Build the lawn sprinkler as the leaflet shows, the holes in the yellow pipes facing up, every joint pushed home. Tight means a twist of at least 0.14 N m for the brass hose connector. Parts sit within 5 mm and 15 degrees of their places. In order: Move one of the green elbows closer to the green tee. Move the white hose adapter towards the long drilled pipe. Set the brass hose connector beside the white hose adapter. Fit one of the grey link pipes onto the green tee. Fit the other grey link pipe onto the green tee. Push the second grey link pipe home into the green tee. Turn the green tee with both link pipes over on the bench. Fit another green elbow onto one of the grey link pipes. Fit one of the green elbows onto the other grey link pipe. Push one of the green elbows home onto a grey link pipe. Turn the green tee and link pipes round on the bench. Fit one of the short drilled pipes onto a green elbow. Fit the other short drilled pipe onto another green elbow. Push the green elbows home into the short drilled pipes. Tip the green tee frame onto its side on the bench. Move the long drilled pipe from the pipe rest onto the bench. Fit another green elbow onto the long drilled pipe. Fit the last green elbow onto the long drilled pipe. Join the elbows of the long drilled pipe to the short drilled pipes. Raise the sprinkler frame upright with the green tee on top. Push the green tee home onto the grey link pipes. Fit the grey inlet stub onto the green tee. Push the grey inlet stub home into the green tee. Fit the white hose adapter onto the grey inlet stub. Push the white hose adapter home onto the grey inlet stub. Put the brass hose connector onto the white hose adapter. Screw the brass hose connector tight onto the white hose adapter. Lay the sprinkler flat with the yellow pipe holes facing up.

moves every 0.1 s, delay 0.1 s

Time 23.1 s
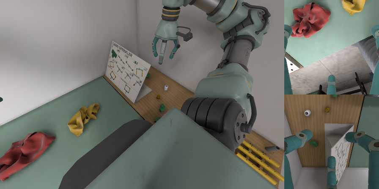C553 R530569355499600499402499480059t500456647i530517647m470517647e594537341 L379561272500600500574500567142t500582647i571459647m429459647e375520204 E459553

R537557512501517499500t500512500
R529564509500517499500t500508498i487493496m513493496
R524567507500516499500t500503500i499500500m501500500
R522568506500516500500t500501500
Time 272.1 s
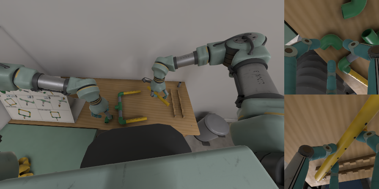C554 R525633343500600498577502564057t500503640i542531647m458533646e586544326 L446636310500600500511500599047t500532647i527484647m473484646e387544292 E493553

R484498495500475501500
R484498494500474500500
R484499494500474500500
R484499494500474500500
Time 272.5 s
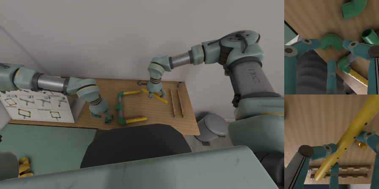C554 R519633341500600497556502583057t500503640i542531647m458533646e581543327 L446636310500600500511500599047t500532647i527484647m473484646e387544292 E493553

R484499494500474501500
R484498495500475501500
R484498494500474501500
R484498495500474501500
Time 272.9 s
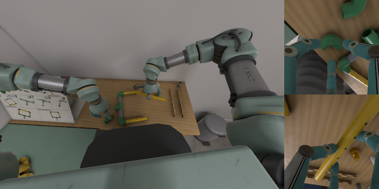C554 R514633340500600497528503596057t500503640i542531647m458533646e575542329 L446636310500600500511500599047t500532647i527484647m473484646e387544292 E493553

R485499494500475501500
R486499495500476501500
R488499495500480501500
R491498496500484500500
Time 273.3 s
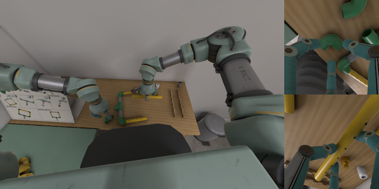C554 R509633338500600497504503600057t500503640i542531647m458533646e571542329 L446636310500600500511500599047t500532647i527484647m473484646e387544292 E493553

R493498497500488500500
R495498497500491500500
hold
hold
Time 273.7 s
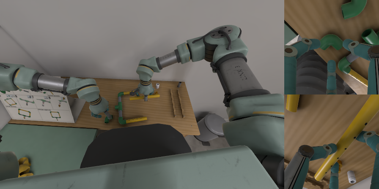C554 R507633337501600497488503599057t500503640i542531647m458533646e568541330 L446636310500600500511500599047t500532647i527484647m473484646e387544292 E493553

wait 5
R501499499
hold
hold
L499509499
L498519499
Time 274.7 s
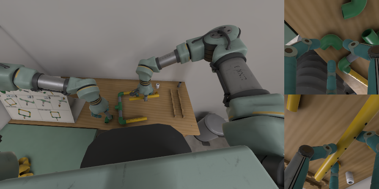C554 R506633337501600497486503599057t500503640i542531647m458533646e568541330 L446636310500600500511500599047t500532647i527484647m473484646e387544292 E493553

L498526499
L499525499501500500500
L500523499
L500520499
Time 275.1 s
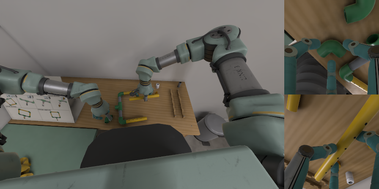C554 R506633337501600497486503599057t500503640i542531647m458533646e568541330 L446644310500600500511500599047t500532647i527484647m473484646e387550293 E493553

L501514498
hold
L501502498
hold
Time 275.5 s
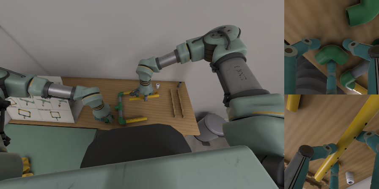C554 R506633337501600497486503599057t500503640i542531647m458533646e568541330 L446648310500600501511499599047t500532647i527484647m473484646e388553293 E493553

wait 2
Lt500495500i495503500m504502500
hold
Lt500495500i495503500m504503500
Lt500495500i495503500m504503500
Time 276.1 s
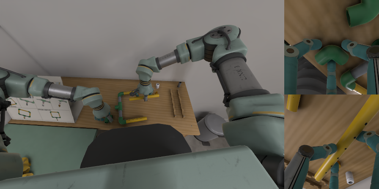C554 R506633337501600497486503599057t500503640i542531647m458533646e568541330 L446648310500600501511499599039t500527647i524487647m476486646e388553293 E493553

Lt500495500i495503500m504503500
Lt500495500i495503500m504502500
Lt500499500i497501500m501500500
Lt500494497i492504496m508504496
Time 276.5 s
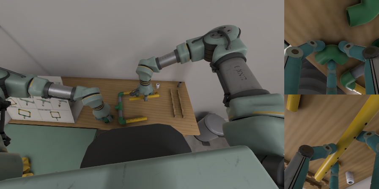C554 R506633337501600497486503599057t500503640i542531647m458533646e568541330 L446648310500600501511499599031t500523647i520489647m478488647e388553293 E493553

Lt500488494i484509491m516509492
Lt500484493i479512488m521512489
Li480510489
Lt500486494i481509490
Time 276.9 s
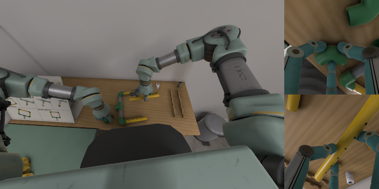C554 R506633337501600497486503599057t500503640i542531647m458533646e568541330 L446648310500600501511499599027t500521646i518491646m480488646e388553293 E493553

Lm520512489
hold
L500491499
L500477499
L504464503499500500500
L510456510496500499500
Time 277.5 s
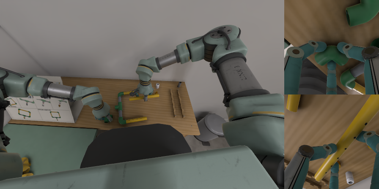C554 R506633337501600497486503599057t500503640i542531647m458533646e568541330 L445645310500600501511499599026t500520646i517491646m480488646e387550292 E493553

L519459522491500498500
L530468536486500497500
L539478547482500496500
L545484553480500495500
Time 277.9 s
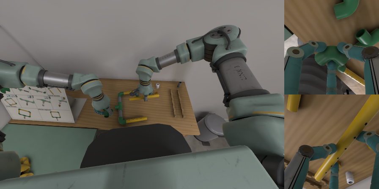C554 R506633337501600497486503599057t500503640i542531647m458533646e568541330 L450634315502600494511506599026t500520646i517491646m480488646e391544295 E493553

L544488549481500495500i481508490
L539491541484501495500
L531496529489501496500
L524503518494500497500
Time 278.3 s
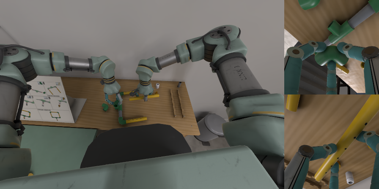C554 R506633337501600497486503599057t500503640i542531647m458533646e567541329 L462630330506596473512526596026t500520646i517490646m479488646e407545306 E493553

L518508510497500498500
L514513504
L510512502
L507508500
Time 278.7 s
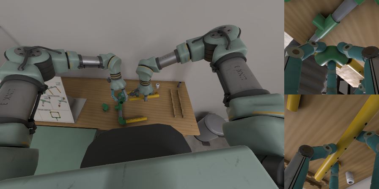C554 R506633337501600497486503599057t500503640i542531647m458533646e568541330 L469632335509594467513532594026t500520646i517490646m479489646e416549310 E493553

hold
Li481507490
hold
hold
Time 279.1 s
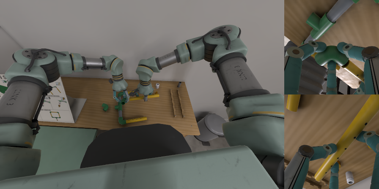C554 R506633337501600497486503599057t500503640i542531647m458533646e568541329 L471635336509594467513532594026t500520646i517490646m479489646e417551311 E493553

hold
L499499499
hold
L498499499
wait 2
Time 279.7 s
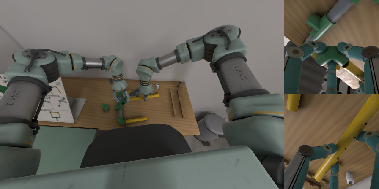C554 R506633337501600497486503599057t500503640i542531647m458533646e568541329 L470635336509594467513532594026t500520646i517490646m479489646e417551311 E493553

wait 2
L503498497500499499500
L505497496499498499500
L506496496
L504497497500498499500
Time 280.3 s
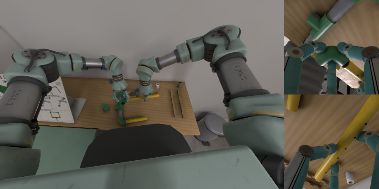C554 R506633337501600497486503599057t500503640i542531647m458533646e568541329 L471635335510594467513532594026t500520646i517490646m479489646e417551311 E493553

hold
hold
L500499499500500500500
hold
